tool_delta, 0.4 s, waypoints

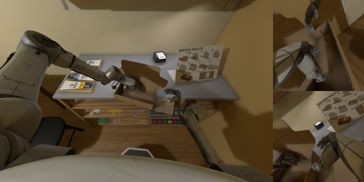R 206 569 395, -83 42 38, 44 6 90, 64, tips 12 11 134, 25 91 135, 6 91 135, -12 91 131. L -43 626 476, 0 99 12, -100 0 -1, 79, tips 11 -3 134, 25 -98 136, 6 -99 136, -12 -99 131. Base. Head 5 53. Camera 1492, 0 80 60, 100 0 0

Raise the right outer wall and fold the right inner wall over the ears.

R446488481482521518499t500500500i500499500m500500500r500500500 L499500501501500500501t500500500i500500500m500500500r500499500 B500500500 E501500
